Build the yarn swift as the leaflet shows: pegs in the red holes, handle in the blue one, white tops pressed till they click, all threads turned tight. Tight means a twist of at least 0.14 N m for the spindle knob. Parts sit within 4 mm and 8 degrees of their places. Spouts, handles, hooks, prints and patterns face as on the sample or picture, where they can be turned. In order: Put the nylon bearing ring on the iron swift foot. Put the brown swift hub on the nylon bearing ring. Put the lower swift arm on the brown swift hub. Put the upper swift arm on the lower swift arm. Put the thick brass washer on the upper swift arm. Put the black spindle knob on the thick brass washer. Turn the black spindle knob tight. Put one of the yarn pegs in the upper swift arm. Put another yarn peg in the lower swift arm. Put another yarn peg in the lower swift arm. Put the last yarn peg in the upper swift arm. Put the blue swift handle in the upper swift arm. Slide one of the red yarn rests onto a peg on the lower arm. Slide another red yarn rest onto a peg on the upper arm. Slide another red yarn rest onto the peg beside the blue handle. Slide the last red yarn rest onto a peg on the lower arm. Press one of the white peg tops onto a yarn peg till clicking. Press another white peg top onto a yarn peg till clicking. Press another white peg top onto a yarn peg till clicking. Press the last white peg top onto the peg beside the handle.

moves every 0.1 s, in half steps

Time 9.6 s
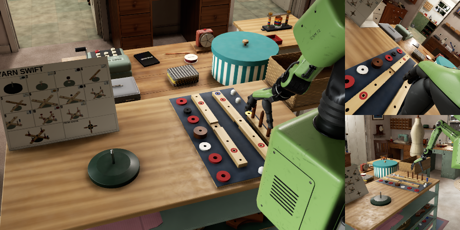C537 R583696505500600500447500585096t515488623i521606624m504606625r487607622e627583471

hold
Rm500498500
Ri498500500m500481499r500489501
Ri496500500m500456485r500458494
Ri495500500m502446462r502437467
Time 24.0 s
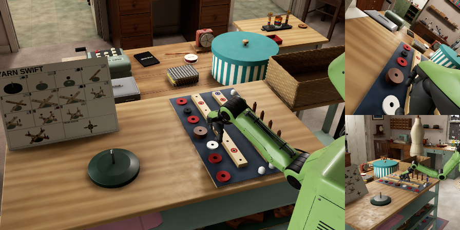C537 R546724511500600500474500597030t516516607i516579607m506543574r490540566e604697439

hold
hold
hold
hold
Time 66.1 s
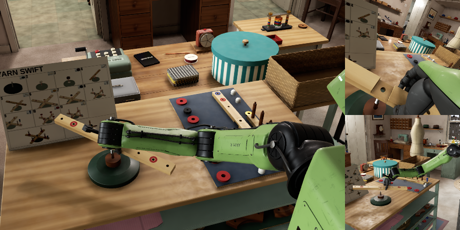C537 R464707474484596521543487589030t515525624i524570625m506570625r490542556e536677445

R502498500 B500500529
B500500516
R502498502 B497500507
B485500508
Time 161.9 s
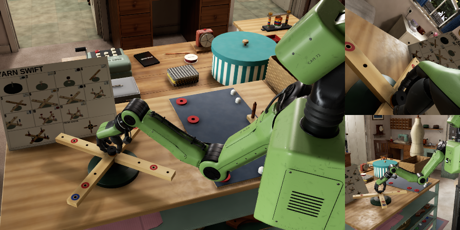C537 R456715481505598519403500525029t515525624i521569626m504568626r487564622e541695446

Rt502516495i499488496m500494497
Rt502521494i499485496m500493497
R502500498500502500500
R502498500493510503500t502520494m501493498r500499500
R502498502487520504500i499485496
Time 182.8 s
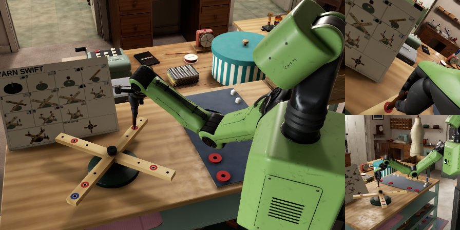C537 R472704518497600495474504596001t515536623i516559625m507545562r489543555e542685471

R499470492514478500500
R499480494508486499500
hold
hold
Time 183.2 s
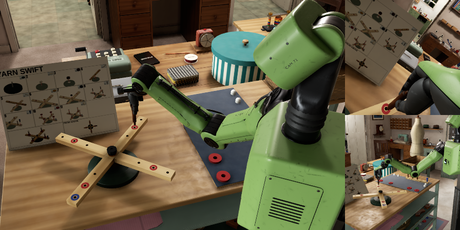C537 R472700518498600500466499594001t515536623i516559625m507545562r489543555e543685471

hold
R500506500502500502500t502512496i502486495
R500510500
R500512500
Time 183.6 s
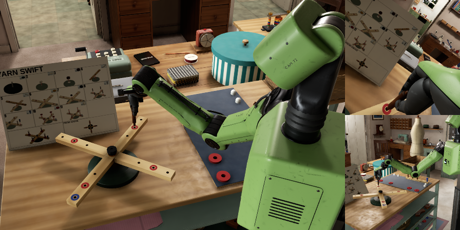C537 R472702518497600501466498594001t516535623i516559625m507545562r489543555e544686470

R500514500500500502500
R500516500500502502500
R500514502498504502500
R501516504495510503500
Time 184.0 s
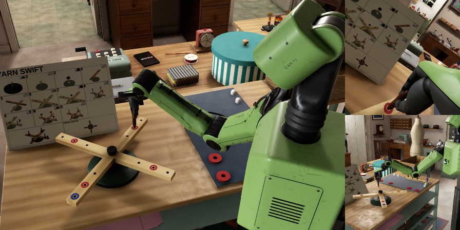C537 R472705518495600499468499595001t516535623i516559625m507545562r489543555e545687470

R501516504493514503500
R502512502494510501500
hold
hold
R500502500500500500500
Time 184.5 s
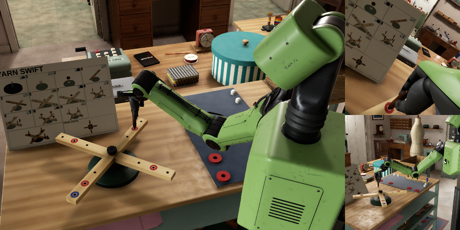C537 R472707519494600497474502596001t516535623i516559625m507545562r489543555e545687470

R500504500t502514495i503484494
R500512500t501515495i503482493
R500520500
R500526500
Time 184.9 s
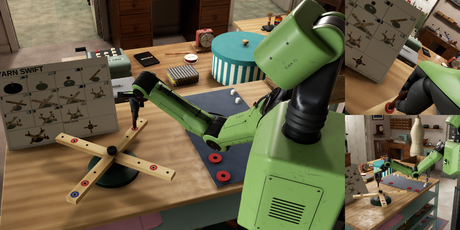C537 R472708519494600497474501596001t515536623i516558625m507545562r489543555e545687470

R500528500t502516494
R500522500498500498500
R500514500498498498500
R500504498500496498500
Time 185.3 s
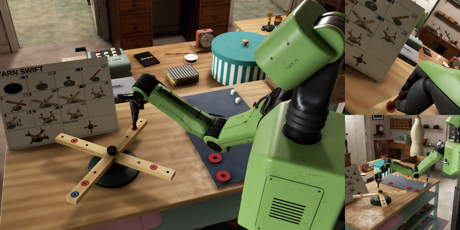C537 R472710519494600497473502596001t515536623i516558625m507545562r489543555e545687469

R501496496503492496500
R499490496507488497500
R499488494507486497500
R499492494504490499500
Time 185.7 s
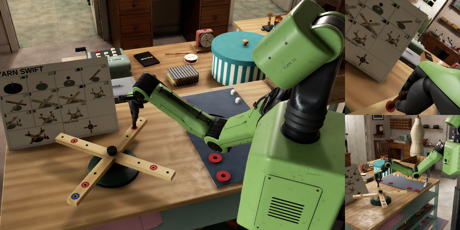C537 R472708518496600500466499594001t516535623i516558625m507545562r489543555e546688469

R498496498
hold
R498500500500500500500
hold
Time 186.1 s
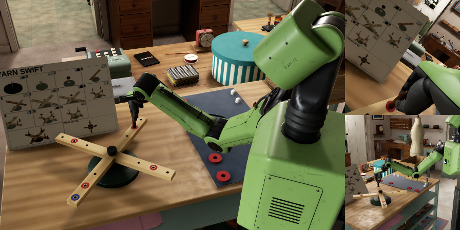C537 R472708518496600501464498593001t516535623i516558625m507545562r489543555e546688469

hold
hold
R500498498
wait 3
Rt500508498i502491497
Rt499500500i500499500
Rt500499500i500501500
Rt500498500i499503500
Rt500497500i499504500
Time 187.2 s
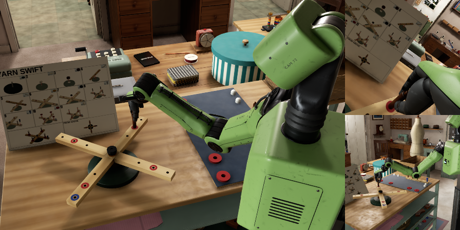C537 R472707518496600501464498593005t516533624i516560626m507545562r489543555e546688469

Rt500495500i500506500m500500502r500499503
Ri500504500m500497504r501498506
Rm500500505r501497506
Rt499499501m500498505r500499506
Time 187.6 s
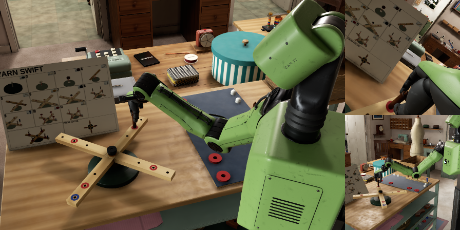C537 R472707518496600501464498593011t516528624i515566626m507543566r490541561e546688469

Rm499500507r500500504
Rr500500503
Rr500500502
Rt500499500m500501502
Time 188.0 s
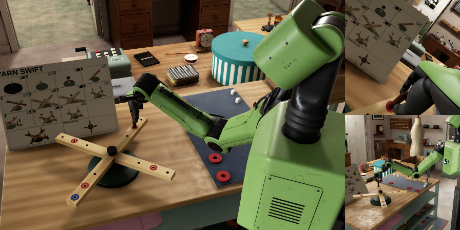C537 R472707518496600501464498593012t515528625i515566626m506543573r490540565e546688469

hold
Rm500500501
R500486500t500497500i500503500
R500460500500502500500
R500440500500504500500
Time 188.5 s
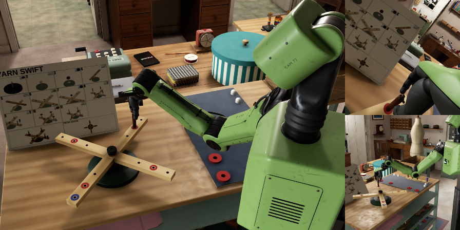C537 R472702518496600501465498594016t515525625i516568626m506543574r490540566e545687470

R500436500500504500500
R500452500
R500478500
hold
